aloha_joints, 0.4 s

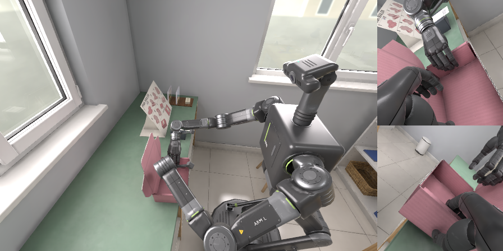R joints 48 25 -40 64 94 -81 -80, 509 -114 783, -3 24 -97, -12 96 25, 15, tips 16 40 122, 20 70 125, 4 69 124, -12 69 121, -27 68 109. L joints 61 27 -55 86 78 -72 -30, 516 53 879, 0 0 -100, -25 97 0, 57, tips 15 -11 124, 21 -83 125, 4 -83 125, -12 -83 122, -28 -85 109. Torso joints 276. Base. Camera 378 580 1611, 8 -79 -61, -99 -13 3
[1.069, 0.477, -0.961, 1.503, 1.357, -1.260, -0.518, 0.59, 0.015, -0.011, 0.124, 0.021, -0.083, 0.125, 0.004, -0.083, 0.125, -0.012, -0.083, 0.122, -0.028, -0.085, 0.109, 0.842, 0.437, -0.702, 1.114, 1.634, -1.414, -1.405, 0.15, 0.016, 0.040, 0.122, 0.020, 0.070, 0.125, 0.004, 0.069, 0.124, -0.012, 0.069, 0.121, -0.027, 0.068, 0.109, 0.276, 0.000, 0.000, 0.000]

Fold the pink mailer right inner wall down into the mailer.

[1.068, 0.477, -0.962, 1.503, 1.357, -1.259, -0.518, 0.60, 0.015, -0.011, 0.124, 0.021, -0.082, 0.125, 0.004, -0.083, 0.125, -0.012, -0.084, 0.122, -0.027, -0.085, 0.109, 0.819, 0.423, -0.641, 1.023, 1.748, -1.443, -1.523, 0.00, 0.018, 0.064, 0.111, 0.020, 0.051, 0.119, 0.005, 0.061, 0.121, -0.012, 0.066, 0.120, -0.027, 0.066, 0.109, 0.276, 0.000, 0.000, 0.000]
